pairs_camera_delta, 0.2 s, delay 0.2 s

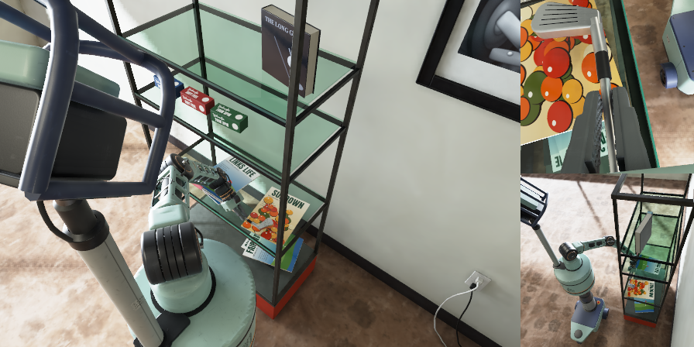R -61 207 1595, 57 80 17, -64 56 -53, 9. Camera 1355, 1 -68 -73

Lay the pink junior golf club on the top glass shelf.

position x=-3 y=-13 z=-21 rotation rx=+0.1 ry=+0.0 rz=+0.0 grip=-9
